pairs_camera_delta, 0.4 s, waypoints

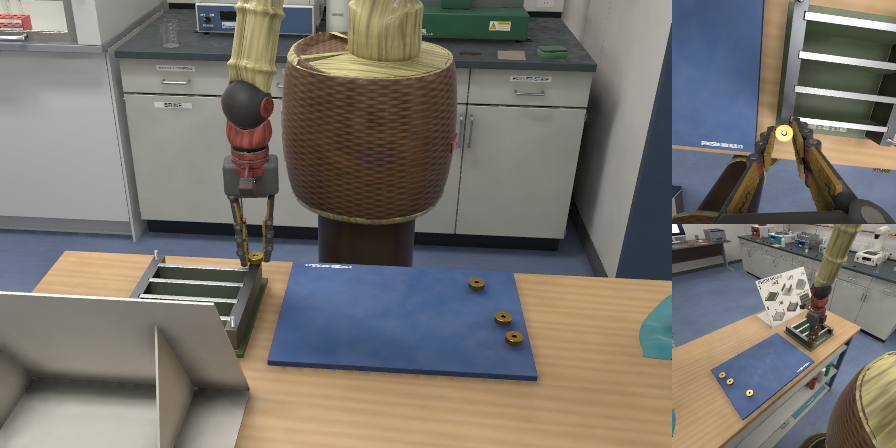R -145 48 1317, -1 88 48, -100 3 -6, 26. Base. Camera 749, 0 -88 -48

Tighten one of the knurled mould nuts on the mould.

position x=+0 y=+1 z=+0 rotation rx=+0.0 ry=+17.0 rz=+9.2 grip=+12 | base forward=+0 left=+0 turn_left=+0.0
